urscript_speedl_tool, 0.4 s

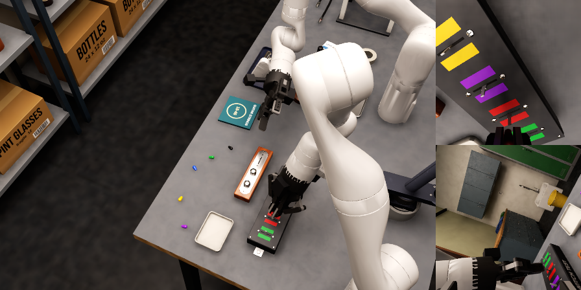R 115 965 750, -25 3 -97, -33 94 11, 85. L 127 1060 530, -32 92 -23, 54 -2 -84, 8. Camera 1143, -2 82 57, 100 2 0

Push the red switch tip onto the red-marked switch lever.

speedl(in_tool([0.000, 0.000, 0.000, 0.00, 0.00, 0.00]), a=5) # right
rq_move(0) # right
speedl(in_tool([0.009, 0.004, 0.016, -0.03, 0.02, -0.01]), a=5) # left
rq_move(254) # left
